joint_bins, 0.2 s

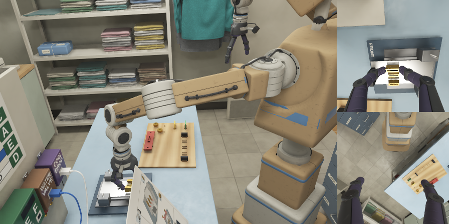R joints 133 -2 -100 85 -84 43 85, 343 -50 393, 0 0 -100, 0 100 0, 126, tips 0 -74 146, 0 74 147. L joints 91 68 -123 69 -59 11 -37, 330 591 69, 0 0 -100, 66 75 -1, 26, tips 0 21 146, 0 -22 146. Torso joints 573. Base. Camera -312 919 780, 66 -56 -50, -67 -74 -5

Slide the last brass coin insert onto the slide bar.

128 128 128 128 128 128 128 255 128 128 128 128 128 128 124 127 128 126 131 129 128 23 128 128 128 128 128 128 128 128 128 128
